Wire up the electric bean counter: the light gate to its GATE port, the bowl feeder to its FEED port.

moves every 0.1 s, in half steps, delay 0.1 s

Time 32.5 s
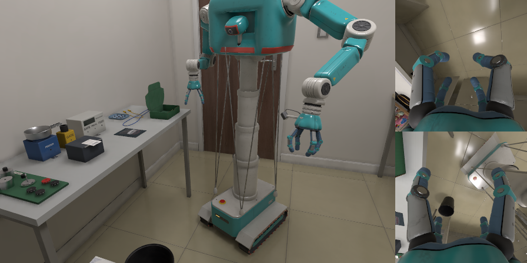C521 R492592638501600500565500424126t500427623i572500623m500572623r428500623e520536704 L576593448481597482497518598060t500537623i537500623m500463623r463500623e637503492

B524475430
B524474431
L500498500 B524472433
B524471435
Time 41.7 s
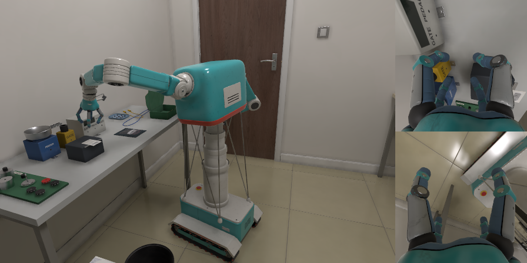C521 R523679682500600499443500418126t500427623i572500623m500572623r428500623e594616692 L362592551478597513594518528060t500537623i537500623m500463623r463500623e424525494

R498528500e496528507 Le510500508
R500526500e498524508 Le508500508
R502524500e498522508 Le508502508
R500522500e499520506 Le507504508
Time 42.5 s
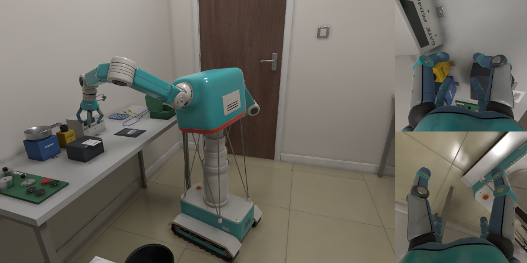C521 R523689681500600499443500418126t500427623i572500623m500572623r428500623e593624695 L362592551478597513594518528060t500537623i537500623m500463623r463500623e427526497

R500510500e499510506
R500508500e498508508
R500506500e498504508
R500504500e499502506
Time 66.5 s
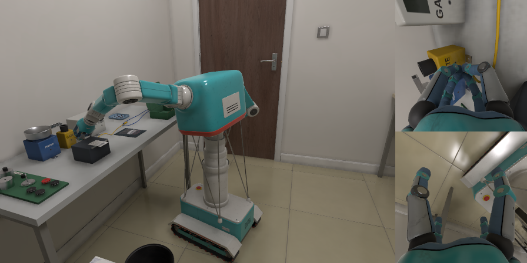C521 R523692682500600499443500418126t500427623i572500623m500572623r428500623e593627697 L346609543433569529573552545002t500510620i503500621m500495622r487500622e433541487

L495506495
hold
hold
hold
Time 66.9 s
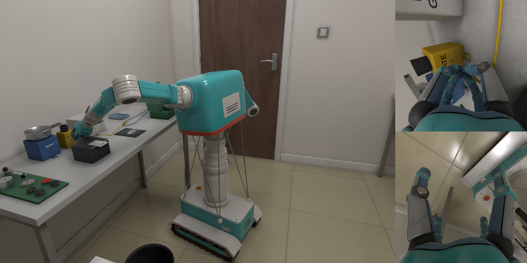C521 R523692682500600499443500418126t500427623i572500623m500572623r428500623e593627697 L345611542433569529573552545002t500510620i503500621m500495622r487500622e432541488

L499500504500496498500
L496502507498494498500
L494502507498496498500
L495498505
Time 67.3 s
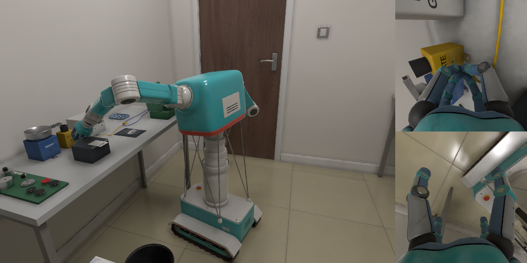C521 R523692682500600499443500418126t500427623i572500623m500572623r428500623e593627697 L344612543433570526572551547002t500510620i503500621m500495622r487500622e430541488

L495496503
L493496503
L491498502
L491498502
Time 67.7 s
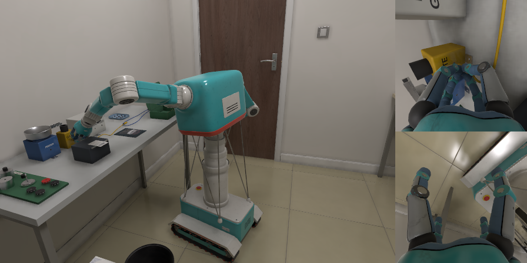C521 R523692682500600499443500418126t500427623i572500623m500572623r428500623e593627697 L343612543433570526572551547002t500510620i503500621m500495622r487500622e429542489

L493498503
L496496501
L496496501t500477482i465500463m500536462r536500467
Lt500474478i463500456m500538455r539500460
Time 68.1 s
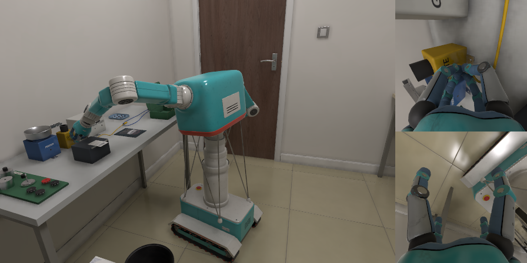C521 R523692682500600499443500418126t500427623i572500623m500572623r428500623e593627697 L342612544434570526572551547002t500510620i503500621m500495622r487500622e428542490

Lt500472474i461500449m500540448r541500454
Lt500471472i461500446m500540445r542500451
L496498501
L491498504
L485498505
L482498506
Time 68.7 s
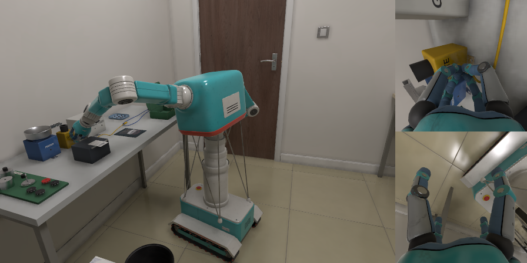C521 R523692681500600499443500418126t500427623i572500623m500572623r428500623e593627697 L342612544434570526572551547001t500510620i503500621m500495622r487500622e427542490

L482496506
L480498506
L484498507
hold
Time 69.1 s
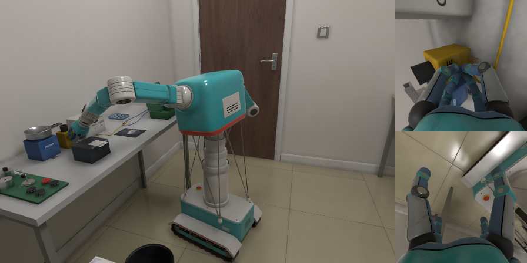C521 R523692681500600499443500418126t500427623i572500623m500572623r428500623e593627697 L340612545434570526572551547001t500509620i503500621m500495622r487500622e426542491

hold
L493498503
L498498502
L502498498
L504498499
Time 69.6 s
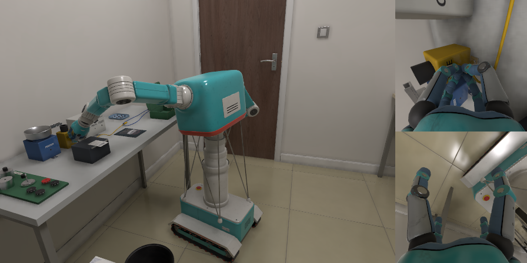C521 R523692681500600499443500418126t500427623i572500623m500572623r428500623e593627697 L340612545434570526572551547001t500509620i503500621m500495622r487500622e426542491

Lt500472475i462500451m500540450r541500455
Lt500476481i465500461m500536460r537500464
L504498499t500475479i463500457m500538456r539500461
Lt500472474i461500450m500540449r541500454
Lt500471473i461500448m500540447r542500452
Lt500479483i469500466m500533465r535500468
Lt500498497i494500491m500508490r512500491
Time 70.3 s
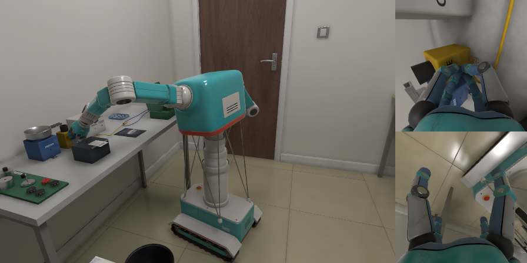C521 R523692682500600499443500418126t500427623i572500623m500572623r428500623e593627697 L340612545433570526572551547001t500509620i503500621m500495622r487500622e426542491

Lt500513503i518500502m500484501r491500501
Lt500516504i521500503m500482502r488500502
L504498499t500517504i519500504r486500502
Lt500509502r489500502
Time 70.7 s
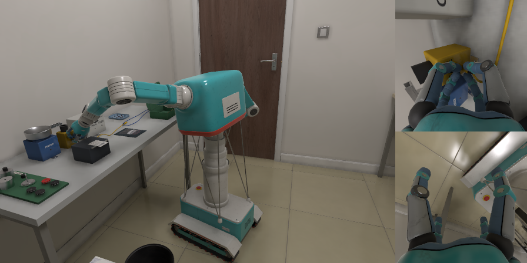C521 R523692682500600499443500418126t500427623i572500623m500572623r428500623e593627697 L340611545433570526572551547019t500518622i513500621m500486622r482500622e426542491

Lt500501500r496500500
Lm500497500r501500500
Lt500497499m500497500
Lm500497500
L502494498t500499500
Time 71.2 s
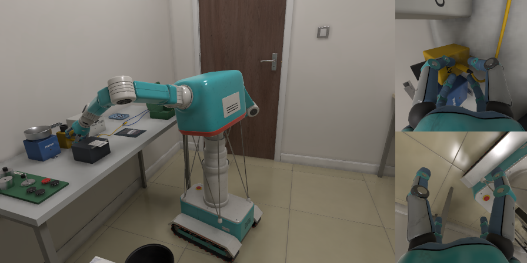C521 R523692682500600499443500418126t500427623i572500623m500572623r428500623e593627697 L340612544433570526572551547034t500525623i523500623m500477623r475500623e426542490

L504490499m500497501
L509480498
L513468495m500500501
L521452496m500501500
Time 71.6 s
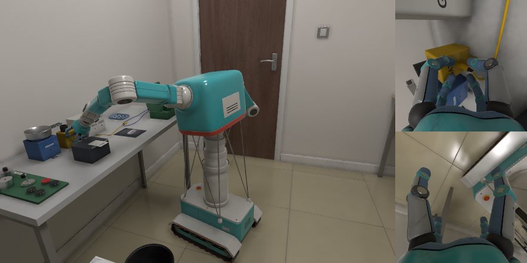C521 R523692682500600499443500418126t500427623i572500623m500572623r428500623e593627697 L341610544433570526572551547036t500524623i524500623m500475623r476500623e428541490

L529446506500502500500
L535454536500516500500e521502488
L540470570500530500500
L540482589500542500500
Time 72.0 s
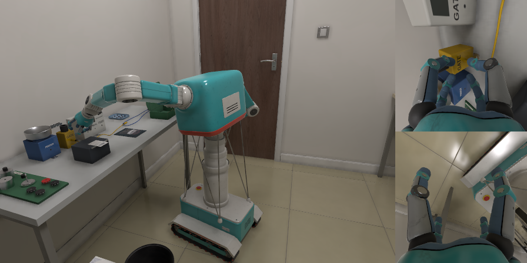C521 R523692682500600499443500418126t500427623i572500623m500572623r428500623e592626697 L348599550436570532576551541035t500524623i524500623m500475623r476500623e434541487

L541490595498548498500
L537492592498552498500
L536494590500554500500
L532496587500554500500
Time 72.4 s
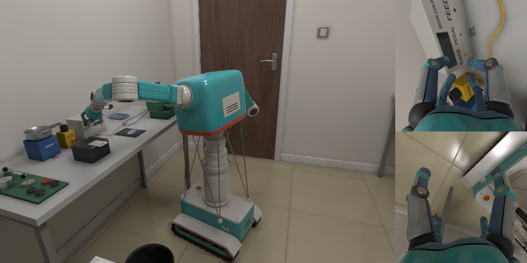C521 R523692682500600499443500418126t500427623i572500623m500572623r428500623e592626697 L356597568450571549585550515035t500524623i524500623m500475623r476500623e429541489

L531496584500554500500
L529498584500556500500
L531500584498556500500
L531502584498554500500
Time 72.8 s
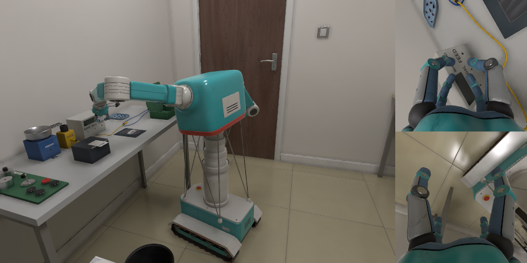C521 R523692681500600499443500418126t500427623i572500623m500572623r428500623e593626697 L365597589478571567583550475035t500524623i524500623m500475623r476500623e416542498

L532504587500554500500
L532508589500552502500
L532512587500550502500e444510572
L530516580500542500500
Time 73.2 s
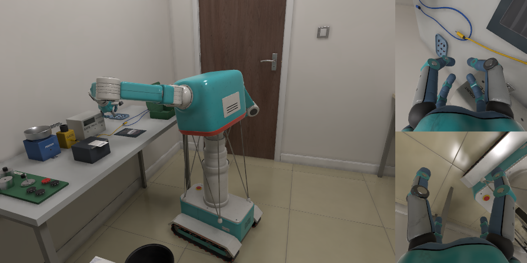C521 R523692682500600499443500418126t500427623i572500623m500572623r428500623e593626697 L371599606502572570569549447035t500524623i524500623m500475623r476500623e406544509

L526518569500534500500
L521524554500526500500
L516526540500518500500
L510524529500508500500
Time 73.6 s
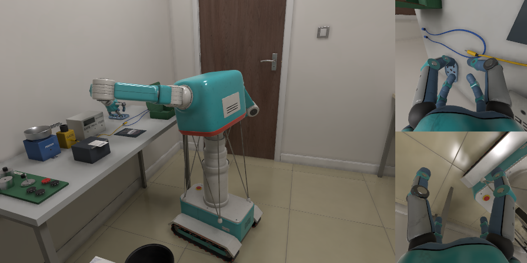C521 R523692682500600499443500418126t500427623i572500623m500572623r428500623e593627697 L377603621521572567552549430035t500524623i524500623m500475623r476500623e397547523

L507520516
L505510507
L502502500
hold
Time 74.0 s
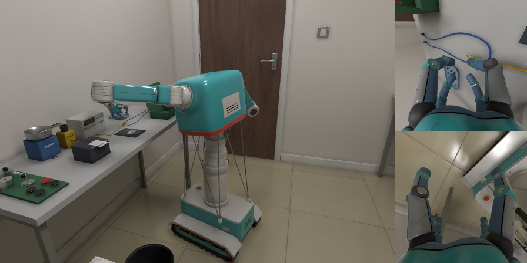C521 R523692682500600499443500418126t500427623i572500623m500572623r428500623e593627697 L379608626524572566550549429035t500524623i524500623m500475623r476500623e394550527

hold
hold
hold
L506506510t500497499i496500499m500504499r504500499
L509516523t500491497i487500495m500513495r513500495
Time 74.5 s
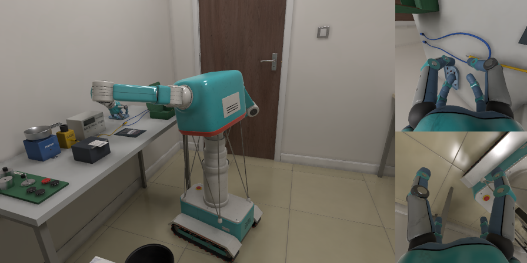C521 R523692682500600499443500418126t500427623i572500623m500572623r428500623e593627697 L379609627523572566550549429034t500524623i524500623m500476623r476500623e394550528

L512526529500502500500t500496499i495500498m500506498r506500498
L514530530t500491496i487500494m500513494r513500494e490508527
L511530523t500504502i506500503m500495503r495500503
L507526516t500504502i506500503m500494503r494500503
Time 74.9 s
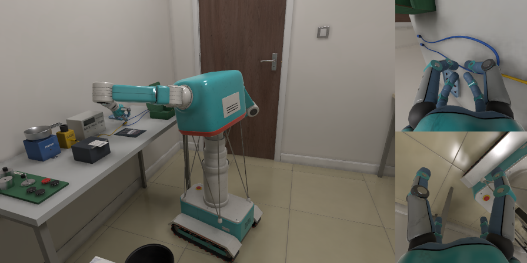C521 R523692682500600499443500418126t500427623i572500623m500572623r428500623e593627697 L382615633524572566549549428016t500516620i513500619m500486619r487500619e392553534

L505522507
L502514502
L499508494
L497502487
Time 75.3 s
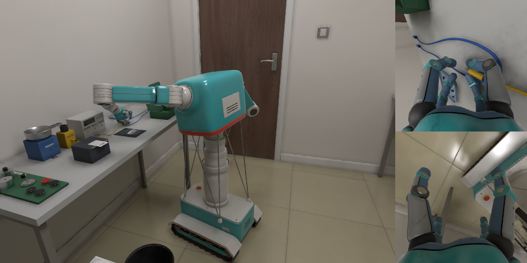C521 R523692682500600499443500418126t500427623i572500623m500572623r428500623e593627697 L382619634524572566549549428028t500521623i521500623m500479623r480500623e391554535

L494500480
L494500478t500502501r497500501
L494500478t500503501
L494500480r496500501
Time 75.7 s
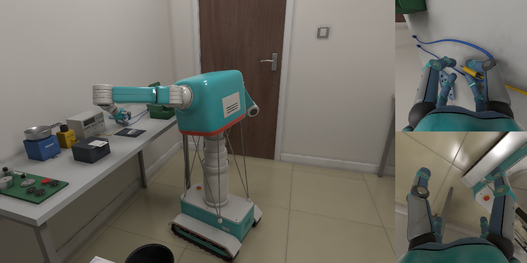C521 R523692682500600499443500418126t500427623i572500623m500572623r428500623e593627697 L381619630524572566549549428028t500520623i521500623m500479623r480500623e392555532

L497500485t500503501
L498500491r496500501
Lt500504501
Lr496500501
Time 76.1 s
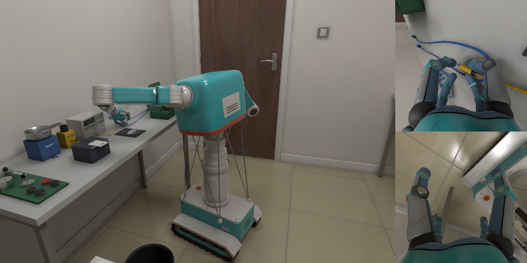C521 R523692682500600499443500418126t500427623i572500623m500572623r428500623e593627697 L380619628524572566549549428029t500521623i521500623m500479623r479500623e392555530

hold
hold
Lt500504501r496500501
Lt500500501i497500500m500503500r501500501
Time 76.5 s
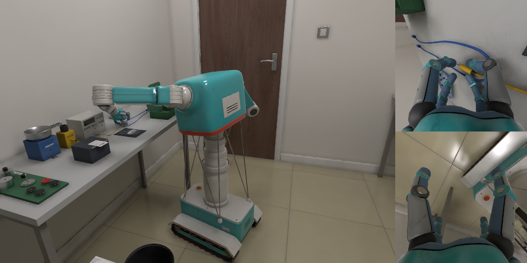C521 R523692682500600499443500418126t500427623i572500623m500572623r428500623e593627697 L380619628524572566549549428029t500521623i521500623m500479623r479500623e392555530

Lt500497501i496500500m500505500r504500500
L498502498t500496500i495500500m500505500r504500500
L498502498t500495500i495500500m500505500r505500500
L498502500t500495500i495500500m500505500r505500500
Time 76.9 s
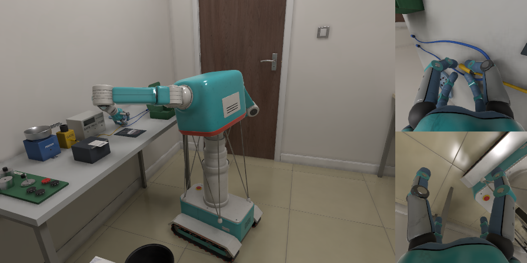C521 R523692682500600499443500418126t500427623i572500623m500572623r428500623e593627697 L380619628524572566549549428022t500517623i518500623m500483623r482500623e392555530

L500502500i495500500m500505500r504500500
Lt500501500i495500500m500506500r499500500
L502502500i495500500m500506500r499500500
Li495500500m500506500
